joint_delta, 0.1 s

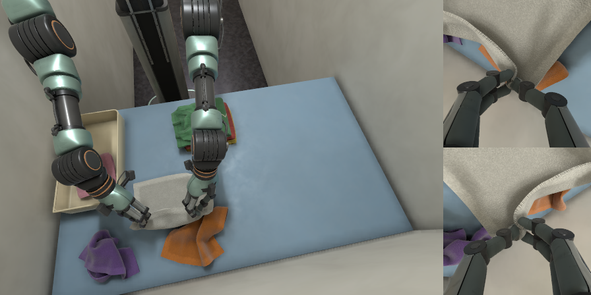R joints 49 -10 32 5 -51 -62, 744 -71 127, 47 24 -85, 30 86 41, 0, tips 0 -4 144, 12 9 146, -12 11 146. L joints 50 -8 31 8 -55 -64, 743 105 126, 43 -23 -87, -32 86 -38, 0, tips 0 -1 143, 12 -13 147, -12 -16 144. Torso joints 801. Base. Camera 838 150 760, -39 8 -92, 20 98 0

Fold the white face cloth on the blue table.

R492498529494473505500t500527482i500479489m500479490 L490500535499470504501t500478484i500524488m500515494 B500500500
